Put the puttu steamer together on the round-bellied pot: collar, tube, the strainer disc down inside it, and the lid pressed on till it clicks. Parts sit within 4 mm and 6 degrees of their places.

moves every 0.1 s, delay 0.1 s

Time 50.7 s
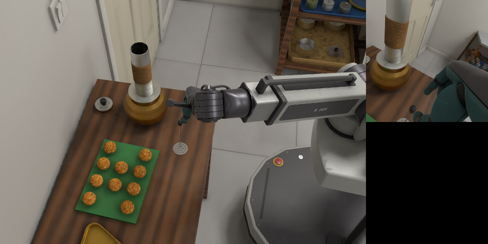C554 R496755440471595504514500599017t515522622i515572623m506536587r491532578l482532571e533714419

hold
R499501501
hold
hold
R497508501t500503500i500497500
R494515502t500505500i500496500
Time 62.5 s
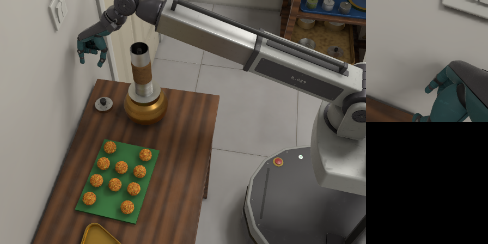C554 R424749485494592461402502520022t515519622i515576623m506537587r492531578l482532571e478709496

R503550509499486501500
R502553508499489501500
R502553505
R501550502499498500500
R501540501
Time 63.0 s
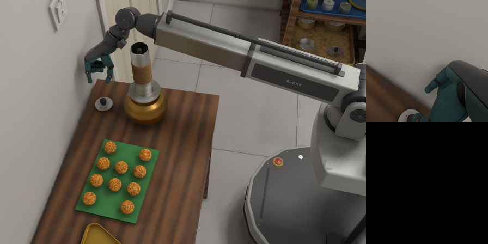C554 R425772489501591459400500498022t515519622i515576623m506537587r492531578l482532571e476733506

R500528501
R500516501
R500505500501500500500
R500500500
hold
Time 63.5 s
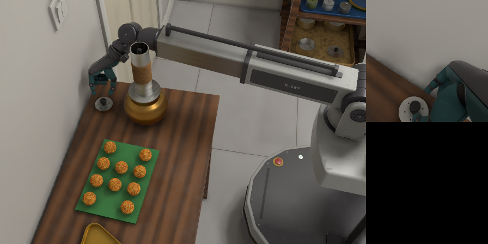C554 R425789489501591459400500497022t515519622i515576623m506537587r492531578l482532571e476745506

hold
hold
hold
R500499500
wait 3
R501508497t500504500i500495500
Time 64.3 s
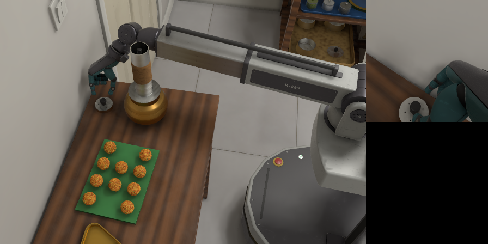C554 R425788489502591459400500497022t515519622i515576623m506537587r492531578l482532571e476744506

R501515495t500505500i500493500
R501518494t500505500i500493500
R501516494t500505500i500493500
R501510496t500505499i500493499
Rt500505499i501494499
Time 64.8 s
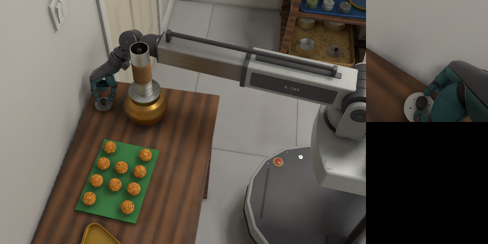C554 R426795486502591459400500497013t515524622i515568623m506537587r492531578l482532571e477750504

Rt500505500
Ri500500501
Rt500501500i499504501
Rt500505498i500497500m501499498r500500497l501500499
Rt501511496i501490498m501498496r500499496l501499496
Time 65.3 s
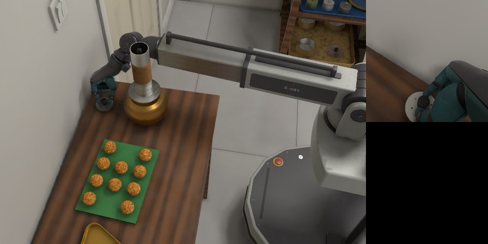C554 R426796486502591459400500497007t515529622i516565623m506537587r492531578l482532571e477751503

Rt501516495i502484497r500499496l502499496
Rm500498496r500499496l502499496
Rm500498496r500499496l502500496
Rt502516495m500498496r500499496l501499496
Rm500499496r500499496l501499496
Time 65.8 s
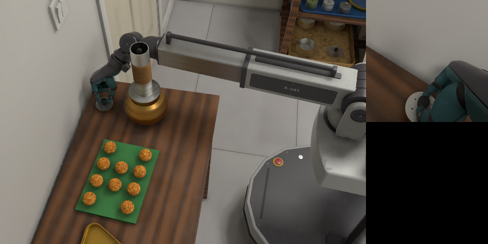C554 R426796486502591459400500497002t515532622i516562622m507534581r492530573l484531564e477751503

Rm500499496r500499496l500499496
Rm500499496r500499496
R500498500m500499496r500499496l500500498
R500489500m500499496r500499496l500501498
R500476501
R500462501m500500497r500500497
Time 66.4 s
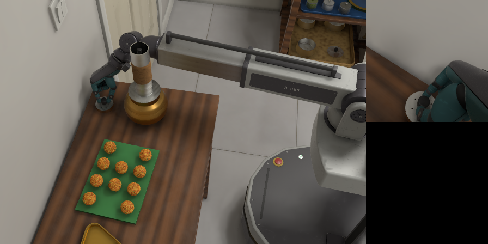C554 R426794485501591459400500497001t515532622i516562622m507532574r492528567l483530558e477749503

R500451501
R500446500
R500445501t503516495m500501498r500501498l501500500
R500446501
R500446501
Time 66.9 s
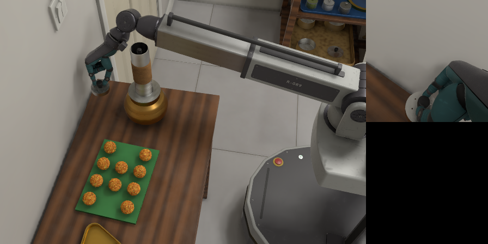C554 R426769486501591459400500497001t515532622i516562622m507532571r492528565l483531557e477728503

R500446500
R500446500
R500446500
R501445500499501500500
R505446497499504500500
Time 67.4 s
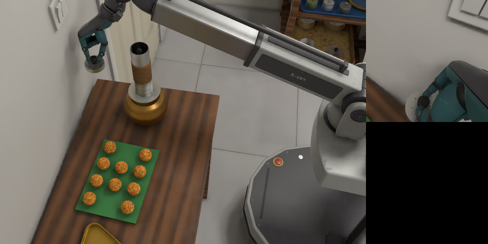C554 R426740486501591459400500497001t515532622i516562622m507533570r493529565l483531557e476702503

R510449494500508500500
R517455492500512500500
R522464491499516500500
R527475490499518500500
R529485491500519500500
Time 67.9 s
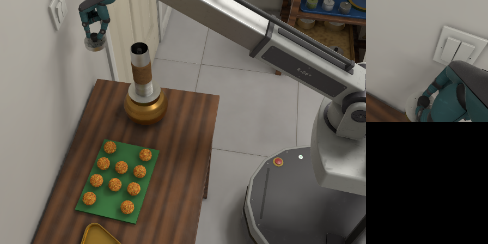C554 R432715482494591459401500515001t515532622i516562622m507533570r493529565l483531557e486681496

R531492493500519500500
R532496494500518499500
R535499496500518499500
R537501498500519499500
R536503499500518499500
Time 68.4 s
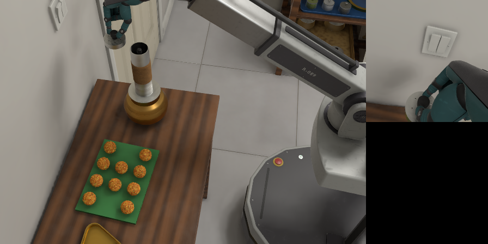C554 R449711479480591464412500548001t515532622i516562622m507533570r493529565l483531557e506678482

R534505500500516499500
R524508500500511499500
R512510501500505499500
R504508501
hold
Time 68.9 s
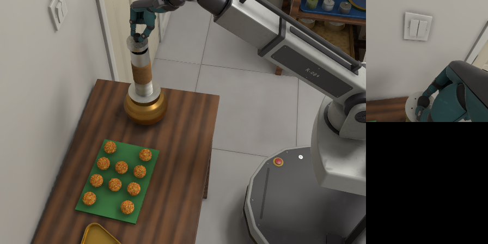C554 R463713478472591469426500567001t515532622i516562622m507533570r493529565l483531557e521682474

R500500501500500500500
hold
R499501502
R499505503500500499500
R499510504499500498500
R499511503
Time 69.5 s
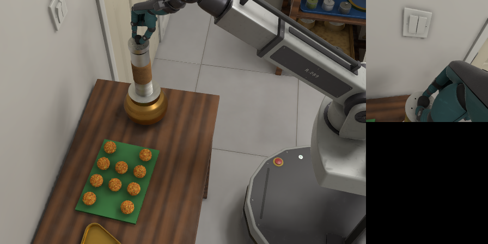C554 R464716479473591469426501568001t515532622i516562622m507533570r493529565l483531557e521683474

R499511501
R499511501
R499511501
R500511501
R499512501
